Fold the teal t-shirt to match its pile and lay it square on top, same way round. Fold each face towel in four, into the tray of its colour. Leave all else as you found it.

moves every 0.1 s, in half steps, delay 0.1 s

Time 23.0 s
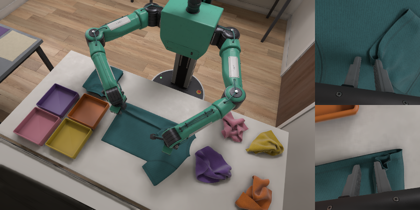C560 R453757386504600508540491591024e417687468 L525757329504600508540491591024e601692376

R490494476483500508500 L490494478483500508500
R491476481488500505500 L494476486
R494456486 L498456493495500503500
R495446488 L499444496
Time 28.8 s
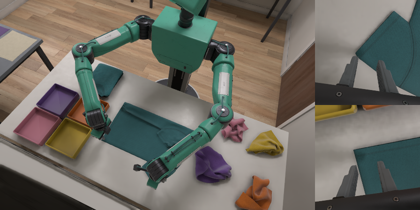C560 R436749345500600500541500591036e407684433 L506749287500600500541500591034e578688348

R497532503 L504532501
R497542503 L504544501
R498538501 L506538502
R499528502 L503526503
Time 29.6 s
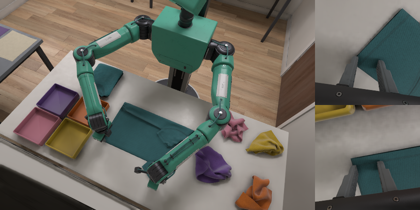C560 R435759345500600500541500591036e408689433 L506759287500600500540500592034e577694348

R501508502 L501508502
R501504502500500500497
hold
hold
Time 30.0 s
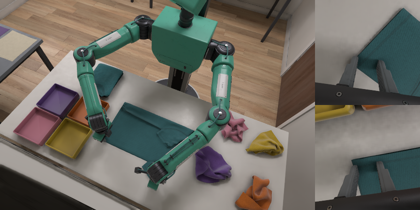C560 R435760345500600500540500591033e408689433 L506760287500600500540500592034e577695348

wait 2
R503500505 L503500505
R504500507499500502495 L504500507500500500495
R503500509 L505500510
R505500510500500500495 L505500510500500500495
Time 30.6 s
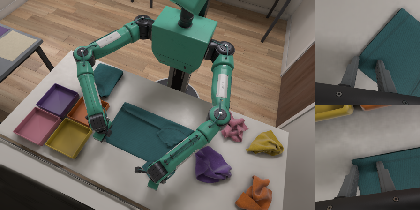C560 R436760346499600500540501591028e407689434 L507760288500600500540500592029e578695348

R505502510 L505500510
R505502510500500500495 L505500510500500500495
R505500512 L505500510
R505502512500500500495 L505500512500500500495
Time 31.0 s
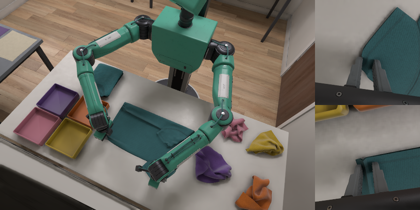C560 R437760347499600500540501591018e406689435 L507760290500600500540500592019e581695347

L505500510
R503500505
hold
R501502502500500500496 L502500501500500500495
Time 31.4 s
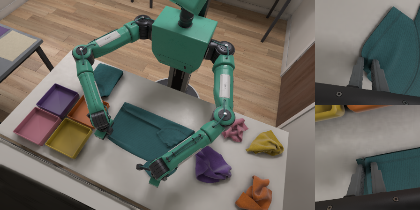C560 R437760348499600500540501591013e406689435 L508760291500600500540500592014e582695347

hold
R501502502500500500497 L501502502500500500497
hold
L499500502500500500497
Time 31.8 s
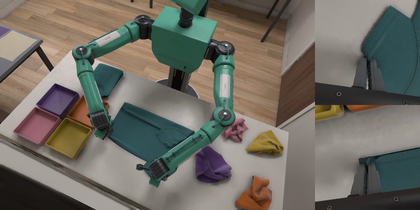C560 R437760348499600500540501591004e406689435 L508760291500600500540500592004e582695347

hold
R501502502500500500497
hold
hold
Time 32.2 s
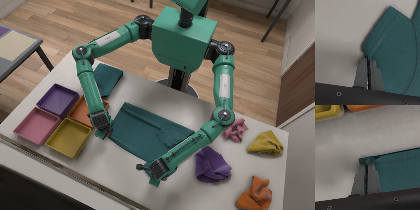C560 R437760348499600500540501592003e406689435 L508760291500600500540500592004e582695347

L501502502500500500504
hold
R501502502500500500504
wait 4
R501494502498500501500 L503486505498500501500
R501488504495500503500 L504472507496500501500
R503484505493500502500 L505460510493500502500e521476498
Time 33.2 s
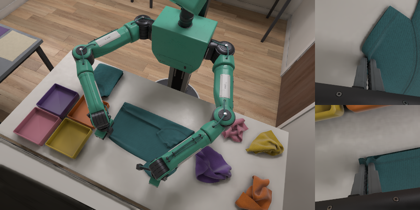C560 R437760349499600499540502592004e405689436 L508759291500600499540501592004e584693347

R502484507493500502500 L506456514493500504500
R504482507493500504500 L509456519493500504500
R504484507493500504500 L512458524493500504500
R504482507490500505500 L513456527491500503500
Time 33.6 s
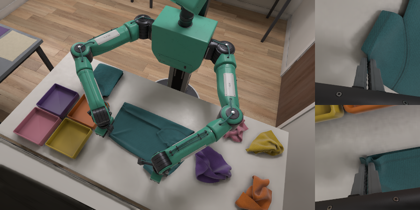C560 R438757350497600494540507591004e403686439 L509751294497600493540507591004e592688346

R505482510491500503500 L513454533491500503500
R505482512489500503500 L516454538491500503500
R505482512488500505500 L519456543490500505500e547472504
R506484514490500505500e492486514 L523460551490500505500e549474504
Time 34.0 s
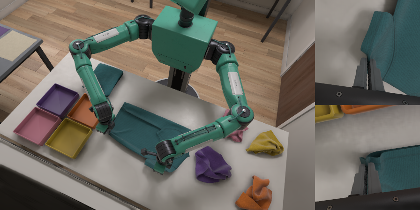C560 R438753352494599486540515590004e400685443 L512741301494599486539515591004e603683346

R508484517490500505500 L526462554490500505500
R508482517488500505500 L525464557490500505500
R509490519488500505500 L525474562491502503500
R508490517488500505500 L527478564491500503500
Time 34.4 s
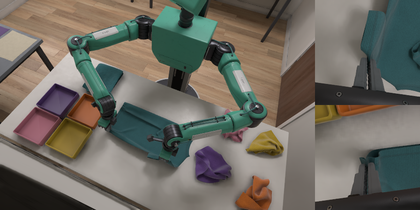C560 R440750355490597477539525589004e398682447 L518734314490597477539525589004e614679348

R507492519488500505500 L528484567490500505500
R509494519488500505500 L530492567488500505500e543494511
R509498519488500505500 L530500567488500505500e538492511
R509500519489500507500 L529506565490500505500e536498511
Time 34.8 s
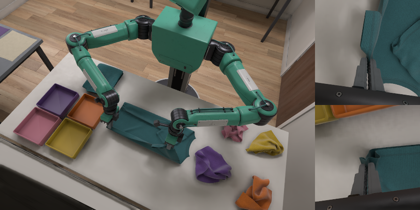C560 R441749358487595470538533587004e396682451 L523732326487594470538533587004e624677350

R507502519489500507500 L527512562490500505500e531508509
R508504517488500505500 L526520560491500503500
R508508517489500503500 L525524557491500503500
R506508516488500505500 L521528550490500505500
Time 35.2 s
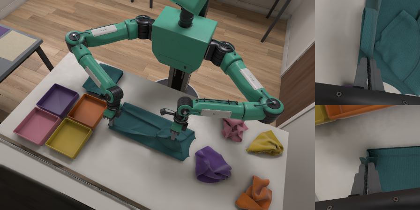C560 R443750362483591463537541583004e394682454 L529735339484591463537541584004e631679352

R504508514490500505500 L520532546490500505500
R505510512490500505500 L517536541491500503500
R505510510491500503500 L514536536491500503500
R504510507491500503500 L512536529491500503500
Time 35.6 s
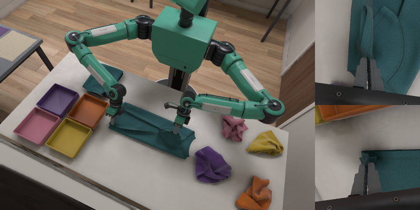C560 R444752364480588456535548580004e393684456 L533742348481588456535548581004e634684353

R504510507491500503500 L512536524491500503500
R504512507491500503500 L508536521491500503500
R502510507491500503500 L506534516493500504500
R501510504493500504500 L504532514493500502500e499518498
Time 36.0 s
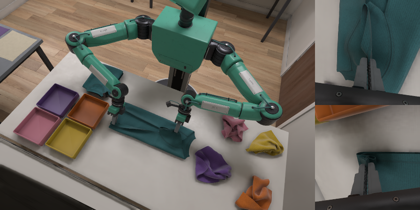C560 R445755366478584450534555576004e393687457 L535751352478584450533554577003e634690353

R501508504494500505500 L503530509493500502500e499516498
R501504502 L503518505
hold
L501498502
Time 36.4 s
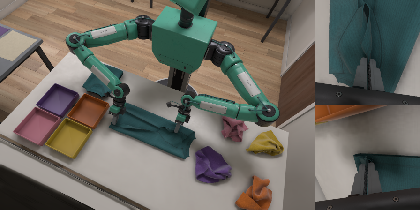C560 R445756366476582448533557575004e393688457 L535755353477582448533557575003e634692352

R499500502498500499500
hold
hold
hold
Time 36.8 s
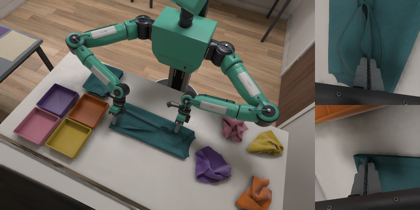C560 R445757366477582447533558575004e392688457 L535755354477582448533557575003e634692352

L499496498
L496494493
L497492491
L497494491
L497496489
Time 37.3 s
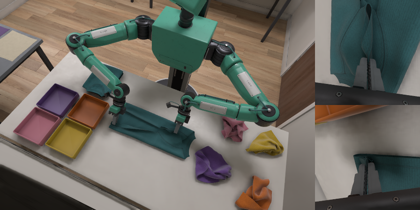C560 R445757366477582447533558575004e392688457 L535754352477582448533557575003e634691352

L495500488
L495502490
L496504493
L497502495
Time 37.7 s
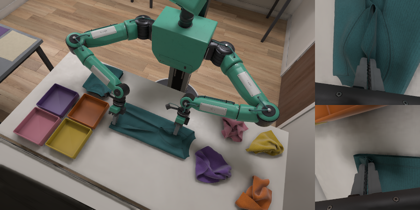C560 R445757366477582447533558575004e392688457 L534755349478582448533557575003e633691352

hold
hold
hold
hold
R502498501507500498500 L506498508507500498500
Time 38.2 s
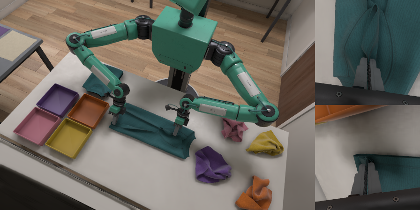C560 R445757366477582447533558575004e392688457 L533755349477582448533557575003e633692352

R501498502514500494518 L508498517514500494518
R501498502517500492500 L509498519514500494500
R501498504514500494500e505488491 L507498519514500494500
R503498505512500495500 L506498514512500493500
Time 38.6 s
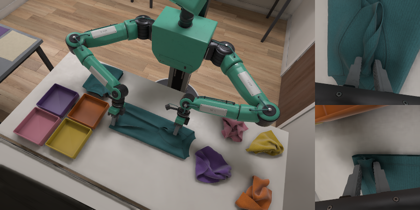C560 R445757366481588457535547581022e393686456 L535755352482589457535546581021e633690352

R504496507512500493500 L503498509514502494500
R506498514519500491500 L505500512519500493500
R508498521526500489500 L509500517524500490500
R512500524529500488500 L510498524527500487500
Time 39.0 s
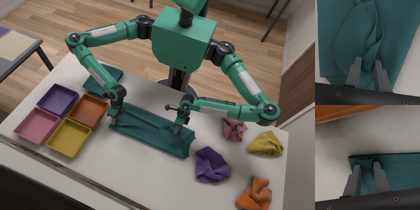C560 R446757369487595471538531587022e394684454 L536755355487595471538532587021e633689352

R513500527529500488500e505500489 L510498524529500488500e490488497
R514500529527500487500e505496489 L510498528529500488500e490490497
R516498532526500489500e505494489 L512498529527500487500e495496496
R515498534526500489500e505496489 L514498531526500489500e494500498
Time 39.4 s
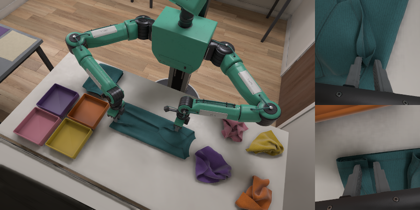C560 R449757375494599488540513591022e395683453 L538755360495599488540512591021e632687352

R515498534524500488500e505502491 L512498529524500490500e494502498
R510476522515500492500e504502495 L508480521514500494500e496492499
R506456514e502482501 L505464512
R505446512 L504454507502500499500
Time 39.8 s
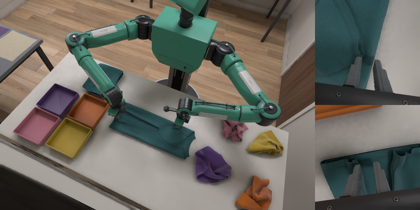C560 R451751380500600500540500592022e395682452 L540750364500600500540500592021e631685352

R505442510499500502508 L500450506500500500508
R511438505 L485442502500500500500
R516432501500500500509 L467434499500500500507
R520428497 L457430496
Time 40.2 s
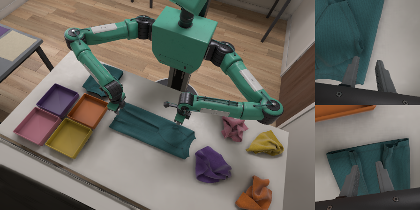C560 R453738380499600500540501592037e395676453 L536738364500600500540500592036e629680351

R521428500500500500507 L456428495500500500508
R521428500 L457428496e454460493
R519432499 L462432495e457458496
R512456502 L476456497e471476498
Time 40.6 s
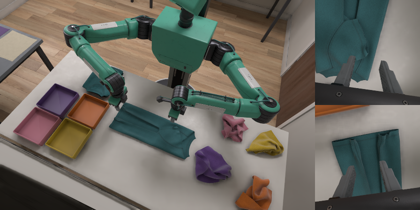C560 R457725380499600499540501592044e397669451 L528725363500600500540500592044e620672350

hold
R502498501
hold
hold
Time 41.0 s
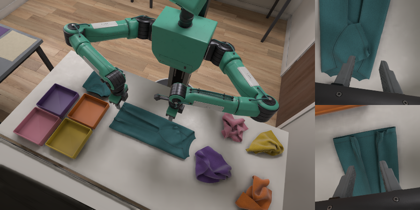C560 R458723380499600500540501592044e398668451 L527723363500600500540500592044e619671350

hold
B502504501
B507514502
B512525504
R507500496502500501500 B514528504
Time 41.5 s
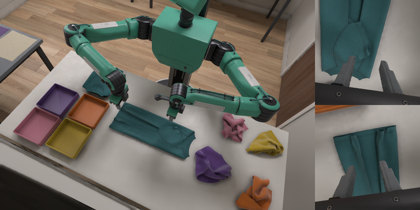C560 R460723377500600499540501592044e402668446 L529723360500600500540500592044e623671345

B511521504
L498496506
hold
hold
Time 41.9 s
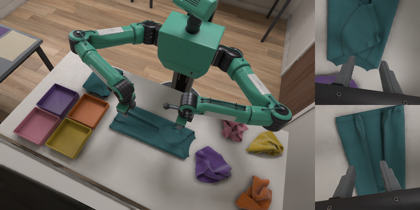C560 R467724369499600501539500592044e406668440 L537724352500600501539499592044e628671341

R499498502
hold
hold
hold
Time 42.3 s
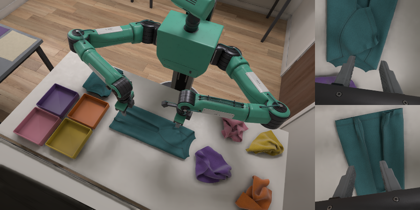C560 R466723369499600500539500592044e406668440 L536723353500600500539500592044e628671341

hold
hold
hold
R500502513498514499500 L473502500502512501500
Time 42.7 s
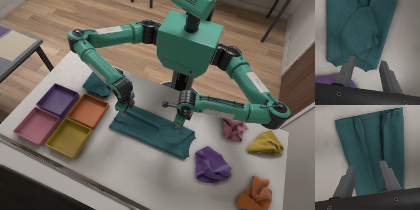C560 R466723370499600500539500592044e406668440 L536723353500600500539500592044e628671341

R496506526497528497500 L442506497501526502500
R493510531495534494500 L425508499501532502500
R495510532495534494500 L427506499501532502500
R497508532495534496500 L429506500501532502500
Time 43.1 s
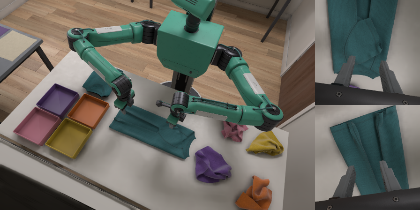C560 R465725374502600498556501583044e402670446 L524725353499600502555499584044e615673339

R499508531497534497500 L432506498501530504500e435508495
R497508530497536497500 L432508498503530505500e432506498
R497508530495534496500 L430508496503530503500
R495508530495534496500 L430508496501530502500
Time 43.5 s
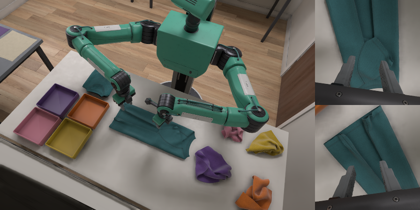C560 R464727381503600494575502566044e399671453 L509726352498600504572498569044e600674338

R495508530495534496500 L430506498501530504500
R497508530497534497500 L432506498501532504500
R497508530497534495500e488502534 L432508498501532504500
R497510530495534494500 L432508498501530504500
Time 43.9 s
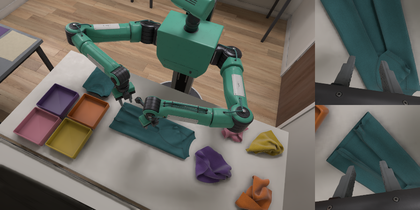C560 R463729387504599490589501545044e396672460 L494728351498600507586499551044e586677340

R496508528495534496500 L432508498501530502500
R499512523496532499500 L440512505501530502500e437508517
R502518515496528501500 L448518514503530503500
R502520509496526501500 L456520516504530501500
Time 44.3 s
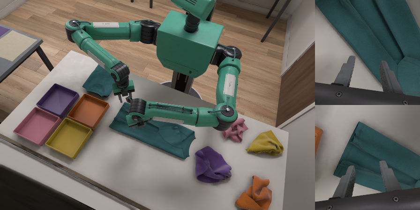C560 R462733392503599485598500520044e395673465 L478731352498600510596499528044e573679343

R502520507496526501500 L456522516502530501500
R502520509496528501500 L453522517502530501500
R501520511496528501500 L453522519504530501500
R502520509496526501500 L454522520504530501500
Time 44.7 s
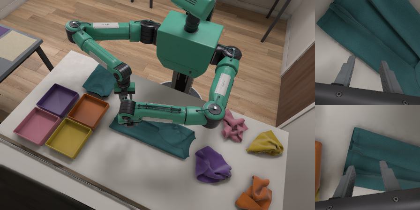C560 R462737394499598482600501500044e394676466 L468737356501599513600499506044e561684348

R502520509496526501500 L455520518502530501500
R503520509498526501500 L455522518502530501500
R501520511498528501500e502502494 L453522517501530502500e440512534
R502520509496528501500 L453522517501530502500e442510539
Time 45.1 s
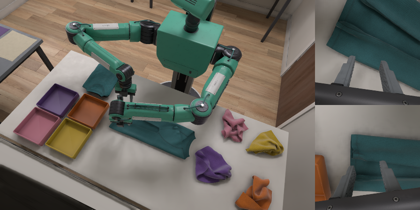C560 R462741395496598480599501483044e394677466 L459741359504599514599499486044e549687355

R502518509494526500500 L454520515502530501500
R501520511496526501500 L456522516504530501500
R501520511496526501500 L458522517504528501500
R502512507498516499500 L474512511500518500500
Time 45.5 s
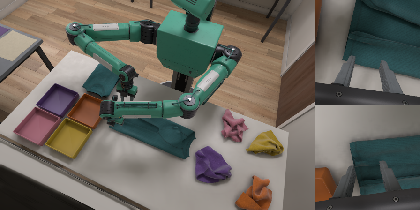C560 R462746397491597478593500464044e394679465 L449746362506598516593500464044e537690364

hold
L504496501499500502500
L504496499
hold
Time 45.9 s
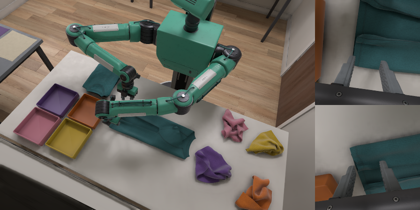C560 R462747398491597478591500460044e394679465 L447747363507598516591500459044e536690366

R502498501
L503498503
hold
hold
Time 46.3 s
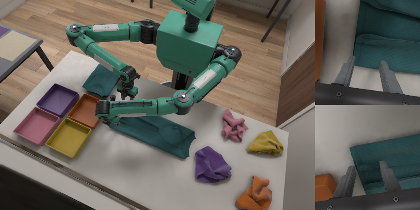C560 R462747397491597478591499460044e394679465 L447747363507598516591500460044e536690366

L504498501
hold
hold
R501516502 L503516503
R501536502 L501534502
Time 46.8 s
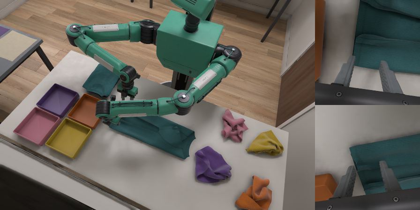C560 R462749398491597478591500460044e394680465 L447749363507598516592500460044e536691366

R499546502 L499544502
R499540502499500502500 L499540502
R501528502 L501530502
R502516501 L504514501
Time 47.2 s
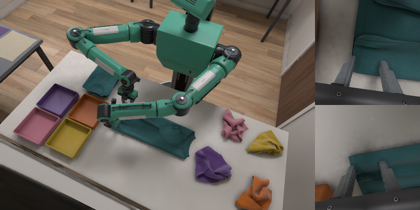C560 R461757398490597478591500460044e394684464 L446757363507598516592500460044e535696367

R502508501 L504508501
R502508501 L504508501
R502508501 L502510501
R502508501 L502508501
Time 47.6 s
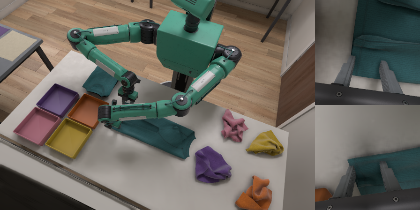C560 R461759398490597478591500460044e394686464 L446759363507598516591500460044e535698367

R501506502 L504504501e493496504
L504502501e495494503
Re501496498 Le497502503
hold
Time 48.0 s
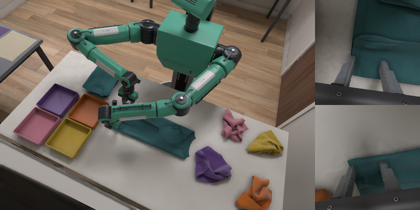C560 R461759398490597477591500460044e394686464 L446759363507599516591500460044e535697367

hold
hold
R504504499 L504502499
R506504500502500501495 L509502498500500500495
R509504498 L511502497
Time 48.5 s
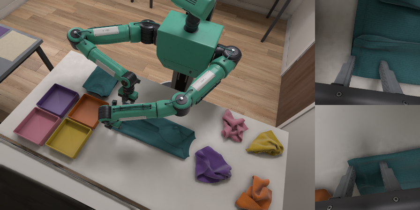C560 R462759397490597477591500460042e394685463 L446759363507598516591500460044e535697367

R509504498500500500495 L511502497500500500495
R511504497 L509502498
R511504499500500500495 L509502498500500500495
R509504498 L511502497
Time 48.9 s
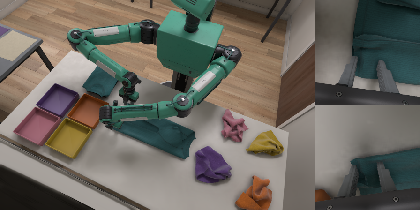C560 R463759397490597477591500459029e395685461 L448759363507599516591500459031e537697365

R509504498502500501495 L511502497500500500495
R509504497 L511502497
R509504497500500500495 L511502497501500498495
R511504497 L512502495
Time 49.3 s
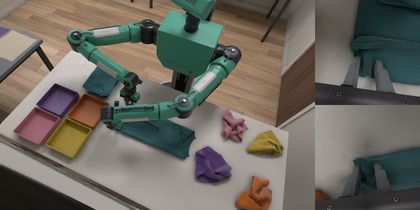C560 R465759396490597478591500459020e395685459 L450759362507598516591500459021e538697364

R513504498500500500495 L511502497500500500495
L511502497
R504504499502500501497 L507502498500500500497
hold
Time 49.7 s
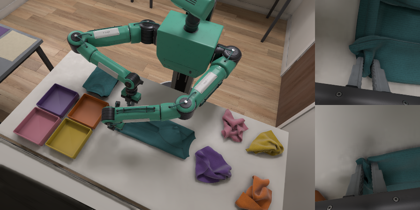C560 R466759396490597477591500459012e396685457 L451759361507599516591500459013e540697362

R502504501500500500496 L502502501500500500496
hold
R501504502500500500497 L504502501500498500497
hold
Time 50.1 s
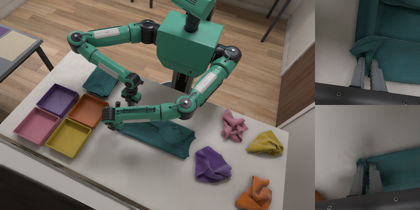C560 R466759396490597477591500459004e396685457 L451759361507598516591500459006e540697362

L502502501500500500497
hold
R499504502502500501497
hold
